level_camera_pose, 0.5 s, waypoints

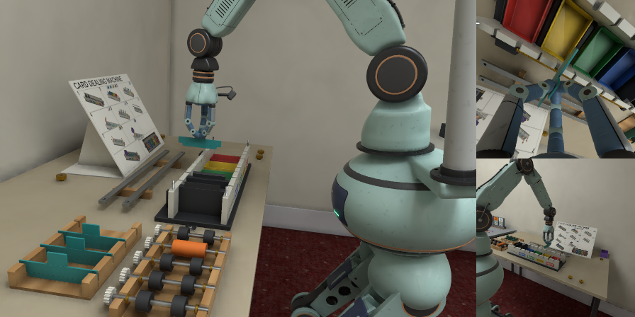R -93 231 1025, -1 100 3, -13 2 -99, 0, tips 0 -9 146, 4 4 145, -6 4 145. Base. Camera 368, 2 28 96, 100 -7 0
R477558506499600503487502401000t500500500i500500500m500500500 B500500500

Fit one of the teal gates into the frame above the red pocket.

R495558531499600504487503401017t500520488i478485481m523487482
